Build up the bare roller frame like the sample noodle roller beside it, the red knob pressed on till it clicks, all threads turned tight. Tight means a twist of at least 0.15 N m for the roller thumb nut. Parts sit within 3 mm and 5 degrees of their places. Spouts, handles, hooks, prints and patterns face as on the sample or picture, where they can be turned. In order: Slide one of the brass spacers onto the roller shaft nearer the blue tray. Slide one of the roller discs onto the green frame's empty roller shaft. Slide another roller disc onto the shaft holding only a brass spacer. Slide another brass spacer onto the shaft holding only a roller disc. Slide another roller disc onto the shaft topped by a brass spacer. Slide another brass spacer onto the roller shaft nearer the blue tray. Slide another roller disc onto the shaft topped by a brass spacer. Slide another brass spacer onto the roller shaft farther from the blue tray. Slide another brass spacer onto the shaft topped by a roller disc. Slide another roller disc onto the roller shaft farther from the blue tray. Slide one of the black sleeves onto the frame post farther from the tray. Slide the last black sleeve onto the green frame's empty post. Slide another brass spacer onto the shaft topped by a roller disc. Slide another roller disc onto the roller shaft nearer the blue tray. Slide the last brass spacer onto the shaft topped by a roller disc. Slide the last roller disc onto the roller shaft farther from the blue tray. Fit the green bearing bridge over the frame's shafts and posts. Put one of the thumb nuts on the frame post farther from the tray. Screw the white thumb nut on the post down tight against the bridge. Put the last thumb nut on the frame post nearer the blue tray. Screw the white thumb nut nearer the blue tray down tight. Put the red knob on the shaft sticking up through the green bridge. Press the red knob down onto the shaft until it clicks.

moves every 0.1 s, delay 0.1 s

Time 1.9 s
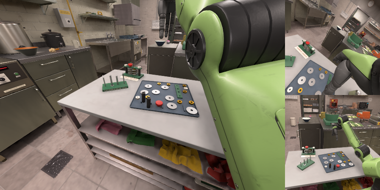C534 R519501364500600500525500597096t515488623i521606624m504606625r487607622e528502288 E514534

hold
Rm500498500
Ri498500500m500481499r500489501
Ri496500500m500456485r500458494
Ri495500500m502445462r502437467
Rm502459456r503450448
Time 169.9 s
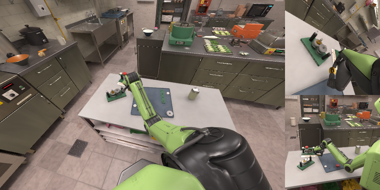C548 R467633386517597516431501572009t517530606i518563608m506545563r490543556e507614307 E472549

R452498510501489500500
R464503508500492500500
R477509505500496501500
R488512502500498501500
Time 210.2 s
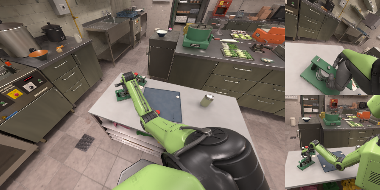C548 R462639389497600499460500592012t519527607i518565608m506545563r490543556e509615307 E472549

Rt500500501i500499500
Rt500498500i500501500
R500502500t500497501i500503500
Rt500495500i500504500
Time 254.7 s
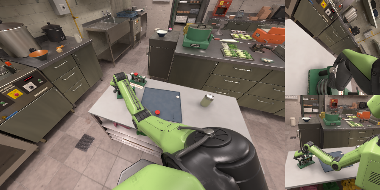C548 R449638391516596522419500559008t517531606i518564608m507544569r490540562e499609309 E472549

R501501501490518509500m500500497r500501497
R502501500490519510500
R502502500491519510500m500500497r500501497
R501502500492519510500
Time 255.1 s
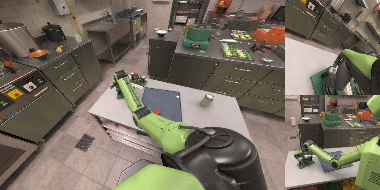C548 R449638390505600504439500579008t518531606i518564608m507544566r490541558e500607311 E472549

R502502500494518511500
R502502500495518512500m500501498r500501499
R501502500495517512500
R501502500496516511500
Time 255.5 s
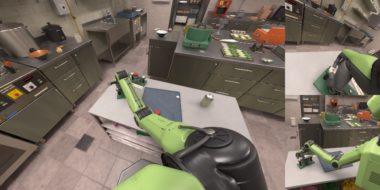C548 R449638390486599495466500594008t518530606i518564608m507545563r490542556e502609310 E472549

R501502499497510507500
hold
hold
R500500500500500500500
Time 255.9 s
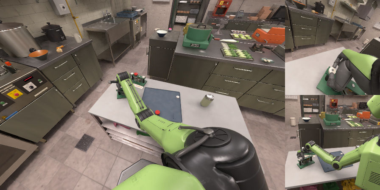C548 R449638390479598494474500597008t519530606i518563608m507545563r490542556e503610309 E472549

hold
hold
hold
R500500500500500500500
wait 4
Rt500513494i503486493
R500502499t500501500i500498500
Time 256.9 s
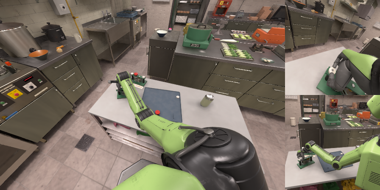C548 R449637390479598494475501597008t519530607i518563609m507545563r490542556e503610309 E472549

Rt500498500i500501500
R499503499t500497500i499503500
Rt499496500i499504499
Rt499494500i499506499m500499502r500499502
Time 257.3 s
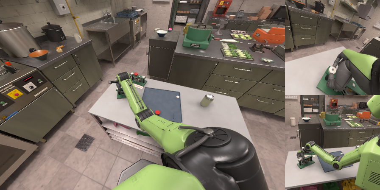C548 R449638390479598494475501597013t519528606i518566609m507545563r490542556e503610309 E472549

R499499500501500500500m500499506r500499505
Rt499498500i500502500m500499508r500498506
R500499500m500499507r500499506
Rm500500505r500499505
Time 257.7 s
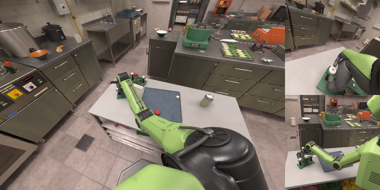C548 R449638390479598494474500597018t517523607i517570608m507543570r490540562e503611309 E472549

Rm500500503
R500500500500500500500
Rm500500501
hold
Rr500500501
R500500500501497498500
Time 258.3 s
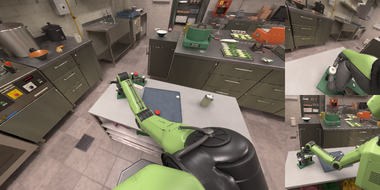C548 R449638390479598494474500597018t517524607i517570608m507543574r490540566e503611309 E472549

R499499500502491494500
R498499500503486490500
R498499500505483489500
R499500499506482489500
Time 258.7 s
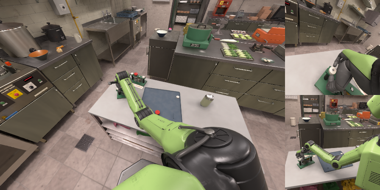C548 R449638390493600497457500590018t517524607i517570608m507543574r490540566e501608310 E472549

R499499500507482489500
R499499500507481489500
R498500499508481490500
R499500499509482490500
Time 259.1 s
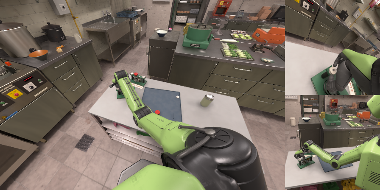C548 R449638391508599508433500574018t517524607i517570608m507543574r490540566e499608310 E472549

R499500499510482491500
R499500499510482491500
R499500498511483492500
R499500498512484493500t500505500i500495500
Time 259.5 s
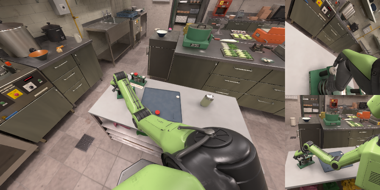C548 R449638391517595527416500554018t517524607i517570608m507543574r490540566e499610307 E472549

R500501498512485493500
R500500500510489495500i500495500
R500500500505495498500t500502500i501495500
Ri501495500
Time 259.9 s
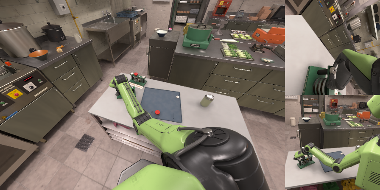C548 R449637391518589543408500540010t517529607i517565608m507543574r490540566e500613304 E472549

Rt500502500i500500499
R501501500497503501500t500501499i500496498
R501501501493508503500t501510495i502487493m500500498r500500497
R500500501489512506500t502518490i504480488m500500497
